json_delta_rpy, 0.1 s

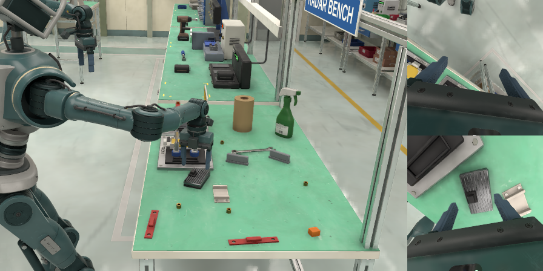R 515 -307 918, 0 0 -100, 64 -77 0, 77. L 328 256 1162, 0 0 -100, 0 100 0, 110. Base. Camera -235 -1491 1619, 51 77 -39, 84 -54 3

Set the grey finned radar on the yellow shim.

{"right": {"position": {"x": 1.4, "y": -1.4, "z": -8.5}, "rotation": {"roll": 0.0, "pitch": 0.0, "yaw": -0.3}}}
